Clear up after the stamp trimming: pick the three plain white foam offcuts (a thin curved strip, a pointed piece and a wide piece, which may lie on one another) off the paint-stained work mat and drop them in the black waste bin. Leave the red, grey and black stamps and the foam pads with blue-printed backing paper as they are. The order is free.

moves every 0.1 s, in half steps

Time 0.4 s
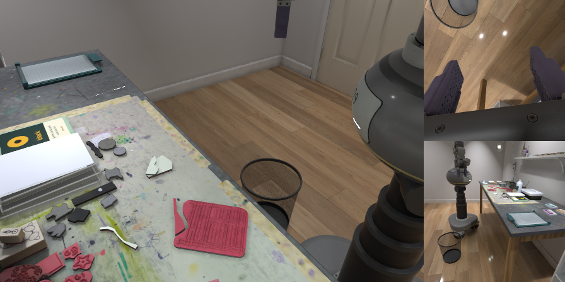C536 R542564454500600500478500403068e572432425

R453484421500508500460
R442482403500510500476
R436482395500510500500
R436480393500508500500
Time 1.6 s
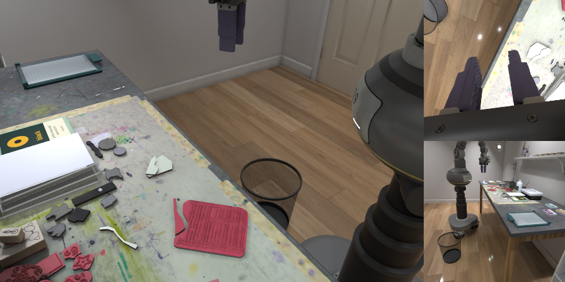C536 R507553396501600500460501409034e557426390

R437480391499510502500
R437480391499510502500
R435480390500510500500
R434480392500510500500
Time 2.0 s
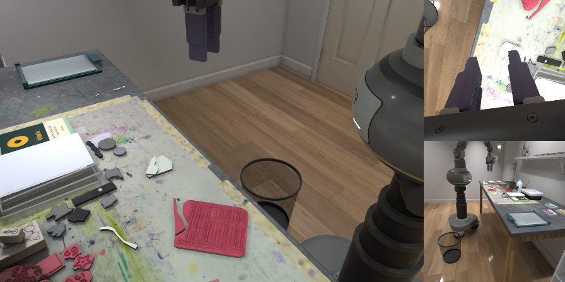C536 R495550375501600501453501412034e553428380

R434480392499510502500
R436480393499510502500
R436480393498508501500
R436480393498508499500
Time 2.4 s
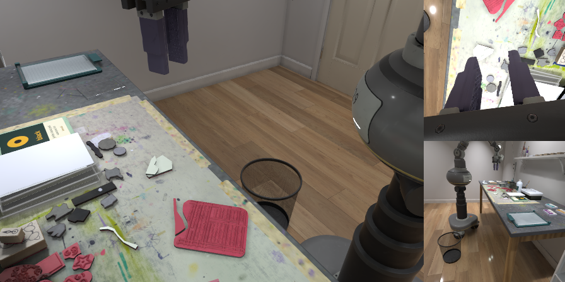C536 R483546355500600500448500415034e548433370

R436480393500508500500
R440482400499510502500
R447484413499510502500
R460486433499508502500
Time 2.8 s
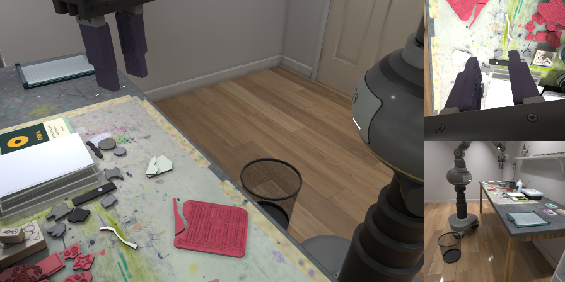C536 R473542337501600500443501418034e542439361

R471490451499508502500
R481494471
R491498487
hold
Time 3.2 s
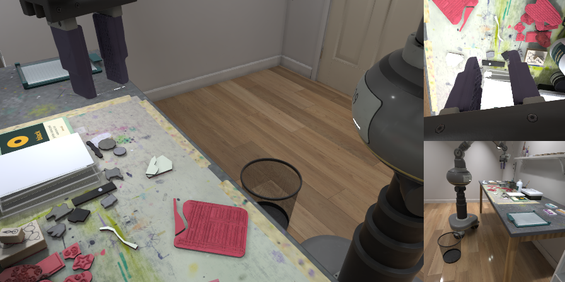C536 R469542332500600500440500420034e539443357

hold
hold
R500498500
R500502500
R500510500e498512506
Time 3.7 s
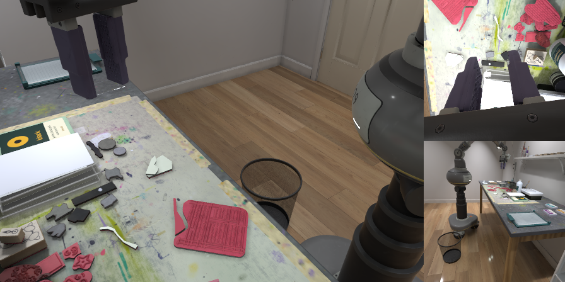C536 R470542332500600500441500420034e539443357

R500522500e498524506
R500536500e499538504
R500546500e500546500
R502556499e498552499
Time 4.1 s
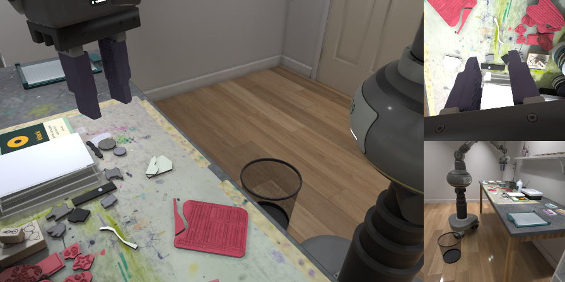C536 R469549332500600500440500420034e539449358

R502560501e496554499
R500554500e498552499
R500552500e498552499
R500550500e500550500
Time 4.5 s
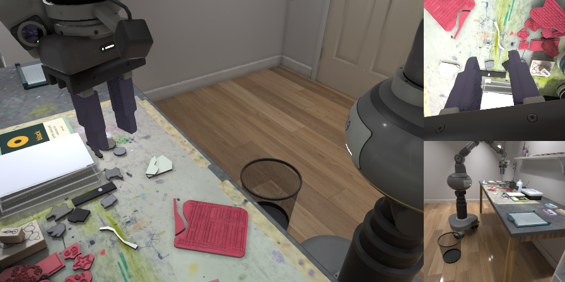C536 R470560332500600500441500420034e539459358

R502548501e500548500
R500546500e500548500
R500546500e500548500
R500546500e500548500
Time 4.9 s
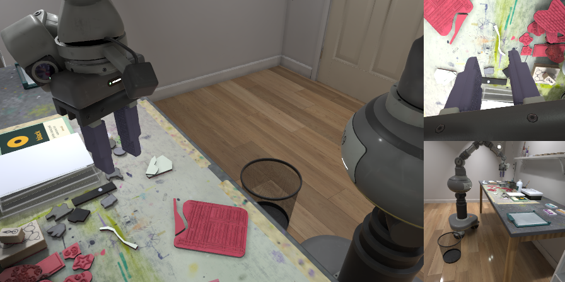C536 R469569332500600500441500420034e539468358

R500546500e500548500
R502546501e500548500
R500548500e500550500
R500550500e500550500
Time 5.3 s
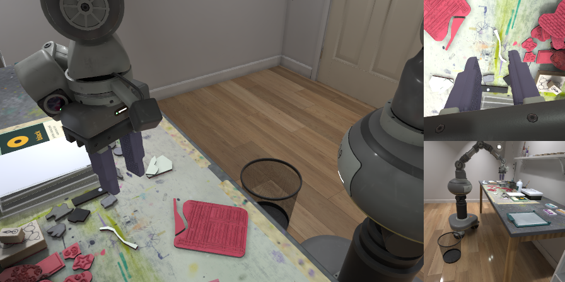C536 R470578332500600500441500420034e539477358

R500548500e500550500
R502548501e500550500
R502548501e500550500
R500544500e502548501
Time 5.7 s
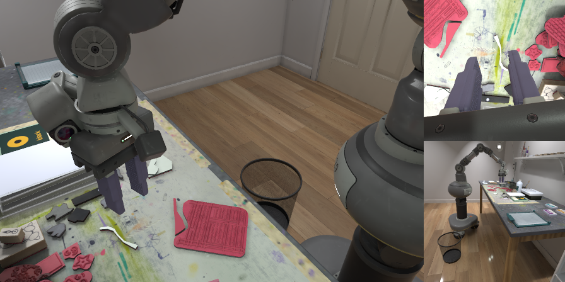C536 R470587332500600500441500420034e539486358

R500532500e504542501
R500518500e504528501
hold
hold
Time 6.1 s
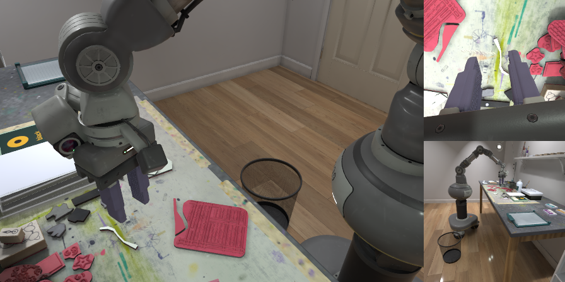C536 R469590332500600500441500420034e540492358

hold
R493518504500500500495
R484534512
R471552519
R466562523
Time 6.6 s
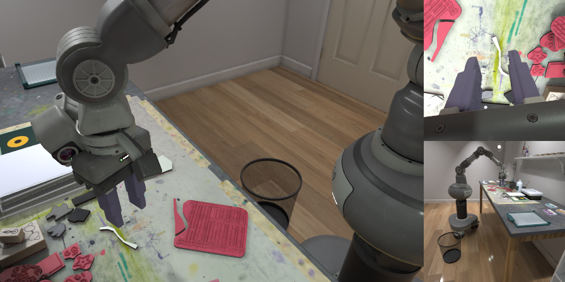C536 R467596334500600500441500420034e536495358

R463568524500498500500
R466568523
R474562517
R484554510
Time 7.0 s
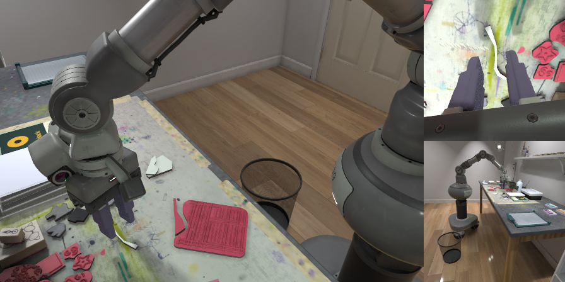C536 R460608337501600500441501419029e529505359

R494542505
R498530501
R499520502
R500512500
